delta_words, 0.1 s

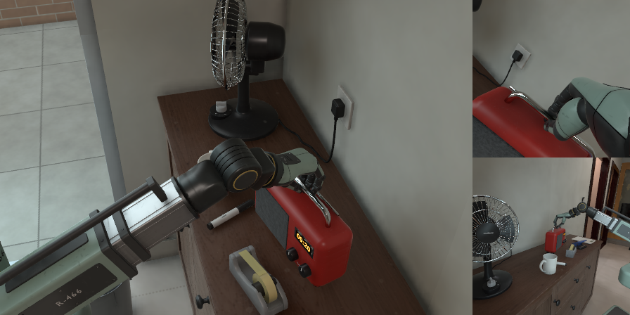R 126 768 828, 27 94 19, 77 -33 55, 0, tips 16 43 123, 20 54 125, 6 50 124, -13 54 121. Camera 977, 0 64 77, 100 1 0

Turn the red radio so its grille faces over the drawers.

R left 1 up 5 tipaway 0 open 1t505536478i499476488m500491495r501497498
